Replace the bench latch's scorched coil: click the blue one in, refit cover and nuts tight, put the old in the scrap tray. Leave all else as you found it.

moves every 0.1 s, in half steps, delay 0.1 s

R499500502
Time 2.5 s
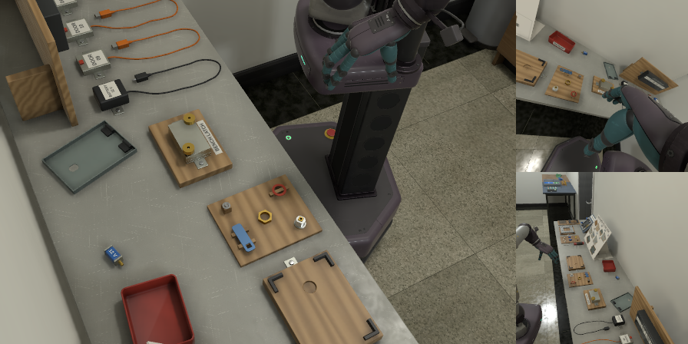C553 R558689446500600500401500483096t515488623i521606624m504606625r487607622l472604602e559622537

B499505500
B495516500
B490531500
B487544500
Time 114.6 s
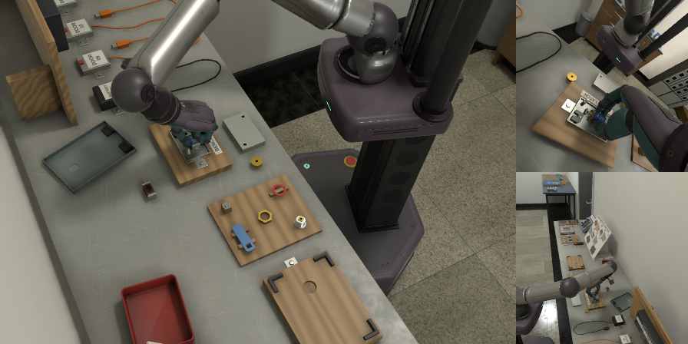C553 R480741450500600500588500548013t515533624i524560625m507560625r490543556l478542551e497676510

R502518501t507546471
R502528501t507546471i496474488m500476487r500501499l500500499
R502534501
R501534503
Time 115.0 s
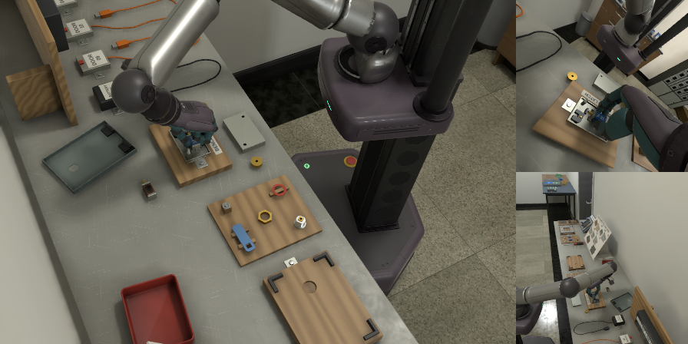C553 R480742450500600500588500548011t515533624i522560625m506559624r490543556l478542551e497676510

R502534501
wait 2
R500522500
R500512500
R502502501
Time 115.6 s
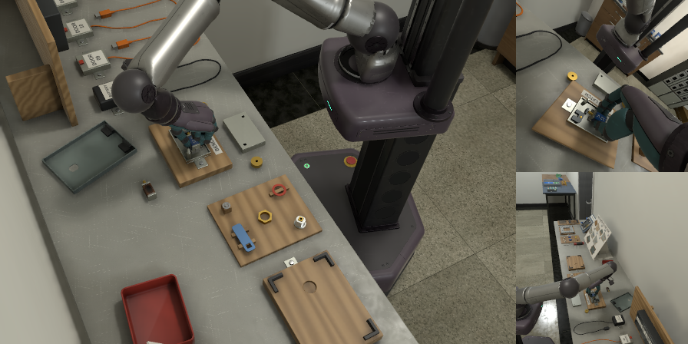C553 R480742450500600499588500548011t515533623i522559625m506559623r490543556l478542551e497676510

R502492501
R502492501
hold
hold
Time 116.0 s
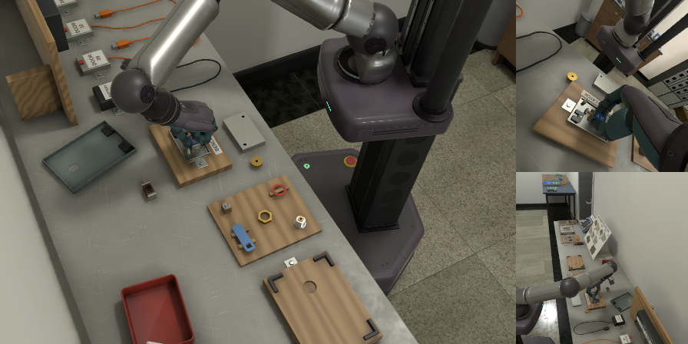C553 R480742450500600500588500548011t515533623i522560625m506559625r490543556l478542551e497676510

Rt505537481i498480491m499481490
R502496501t501514496i500493498m500493497
Rt500499500i500501500m499501500
R501496503t500497500i500503500m499503500
Ri499503500m499503500
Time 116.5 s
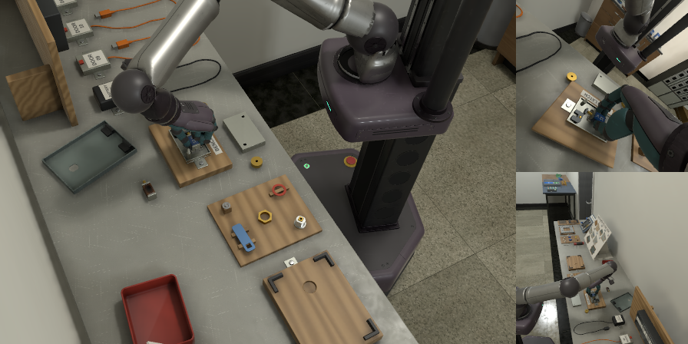C553 R480741450500600500588500548014t516532624i523561625m507560625r490543556l478542551e497675510

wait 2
Ri500499500m500499500
Rt500499500m500499500r500499501l500500501
Ri501500500m501500500r500498504l501499504
R501502503l501499503
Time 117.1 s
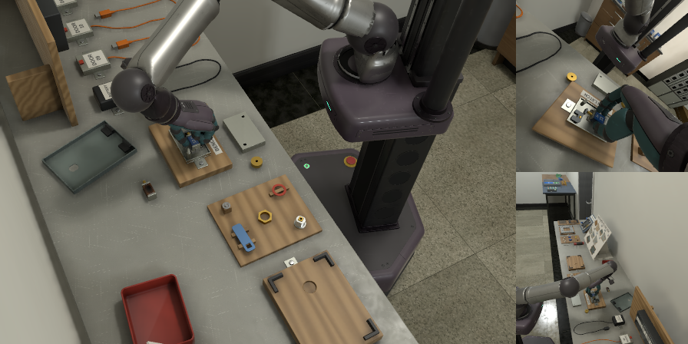C553 R480741450500600500588500548018t515530624i522563625m506563625r490543556l478542551e497675510

Rm500501500l500499502
Ri501500500r500500502l500500502
Ri501500500
Rt500501501r500500502
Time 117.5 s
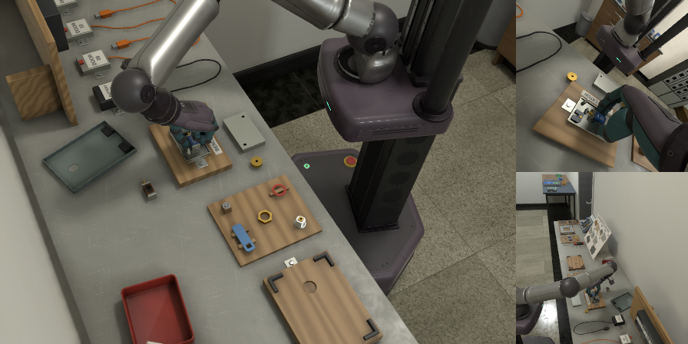C553 R480741450500600500588500548019t515529624i523563625m506564625r490541560l478540555e497675510

Rr500500502l500500502
hold
R501490503500504500500r500500502
R501472503500510500500r500500502l501500501
R501466503500534500500t500497500i500504500m500503500
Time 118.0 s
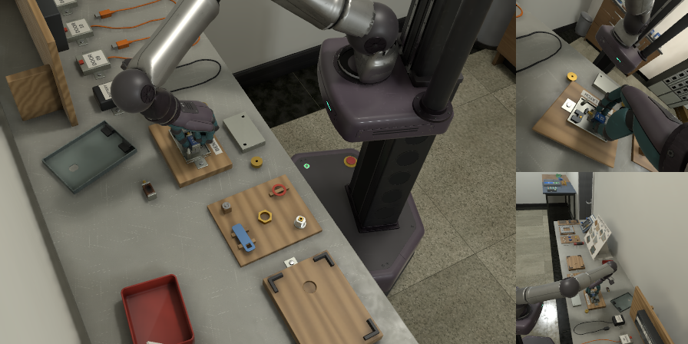C553 R480741450500600500588500548018t515530625i523563625m506564625r490541563l478540557e497675510

R503474503500568500500r500500502
R501486503500598500500t500489500i500511500m500511500l500499501e511484560
R501490503500612500500t500480500i500520500m500520500r500499501e519478578
R503488503498618499500t500491500i500509500m500509500r500499501
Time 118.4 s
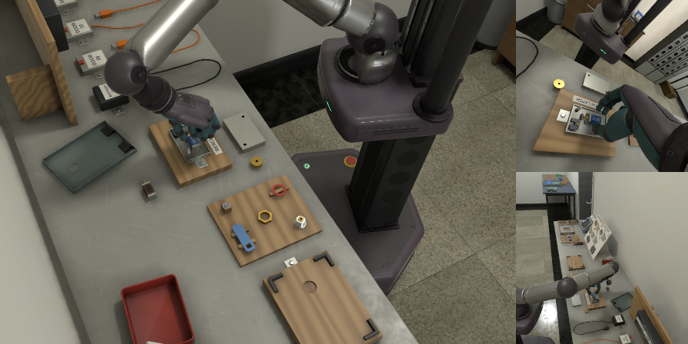C553 R480737450500600500599500516027t515526625i523568625m506568625r490541565l479540558e499672516

R505482504498620499500t500486500i500513500m500513500l501500501
R509478505498620499500l501500501
R512476507498620499500
R519478512498620499500
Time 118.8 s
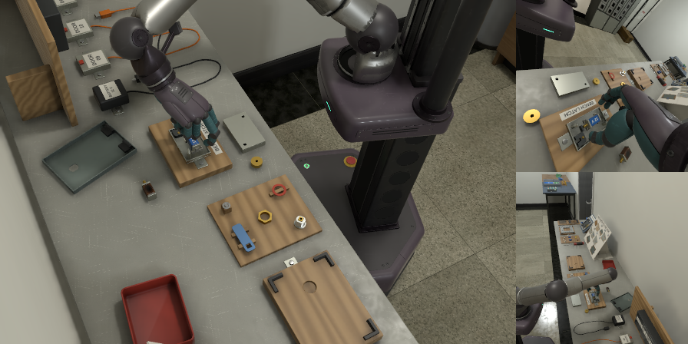C553 R480734451500600501585501448062t515509625i524586626m506585626r490540566l479539559e506664530

R530482516500620500500
R541488522500620500500
R550494526499618502500
R551498528499610502500
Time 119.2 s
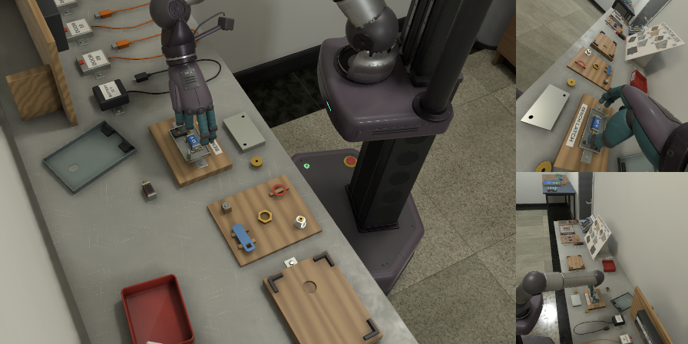C553 R485731453500600501529501404067t515506625i524588626m506588625r490540566l479539559e527648540

R551500528499598502500
R548500525498586499500
R543500523498572499500
R533504519500552500500
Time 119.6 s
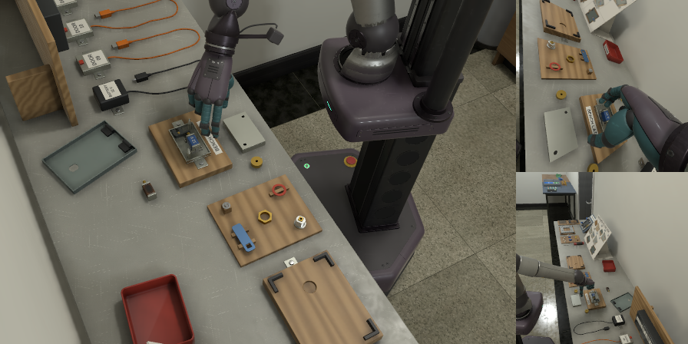C553 R493730457500600500468500405067t515505625i524588626m506588625r490540566l479539559e556633533

R526504516502536501500e575484450
R521504512500528500500e549494478
R521502512500526500500e536498501
R521502512500526500500e528502515
